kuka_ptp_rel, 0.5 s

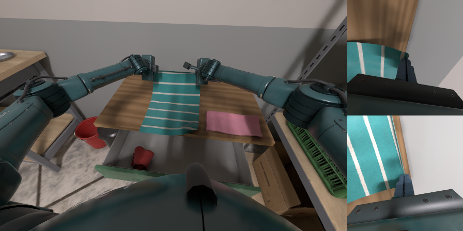R joints 82 9 -95 54 -140 36 -26, 751 -18 942, 83 22 -52, 53 3 85, 2. L joints 75 32 -80 68 37 -41 -38, 746 209 941, 84 -7 -54, 54 1 84, 2. Torso joints 366. Base. Camera 108 12 1293, 67 10 -73, 15 -99 0

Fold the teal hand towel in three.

R: PTP_REL {A1 4.59, A2 0.32, A3 2.00, A4 0.93, A5 3.38, A6 2.67, A7 -3.36}
R: GRIP(0.3)
L: PTP_REL {A1 5.23, A2 0.81, A3 0.02, A4 1.63, A5 2.44, A6 -2.55, A7 -1.35}
L: GRIP(0.0)
